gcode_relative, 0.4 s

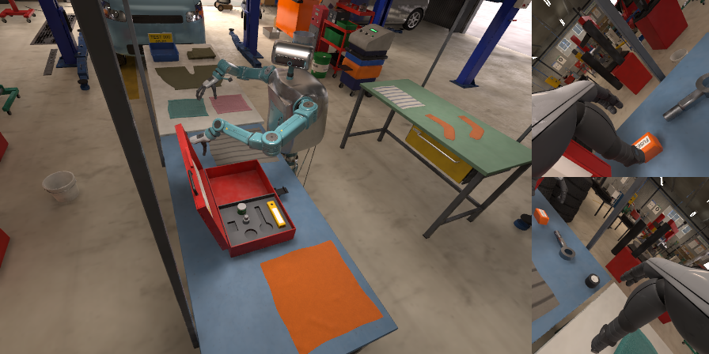R 500 -290 218, 17 5 -98, 95 26 18, 96, tips 15 -12 123, 21 106 124, 4 106 125. L 666 140 133, 19 -2 -98, -97 15 -20, 78, tips 15 0 124, 21 -93 126, 4 -93 125. Base. Camera 795 1274 1030, -33 -65 -68, -93 37 9

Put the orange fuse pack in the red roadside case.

T2 G91 G1 X10.5 Y10.1 Z-24.7 A0.0 B-0.3 C0.3 S78.4
